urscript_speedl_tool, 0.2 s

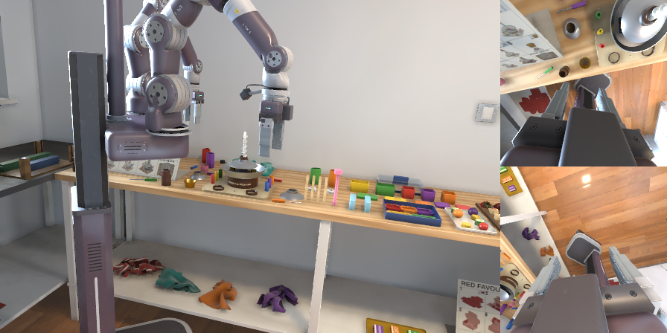R 67 201 967, 0 100 0, -35 0 -94, 94. L -237 232 1630, 0 100 4, 78 3 -63, 54. Base. Camera 1337, 1 25 97, 100 -6 0

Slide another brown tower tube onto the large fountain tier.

speedl(in_tool([0.000, 0.000, 0.000, 0.00, 0.00, 0.00]), a=5) # right
rq_move(0) # right
speedl(in_tool([-0.091, -0.207, 0.070, 0.05, 0.07, -0.56]), a=5) # left
rq_move(109) # left
set_base([0.000, 0.000, 0.00])
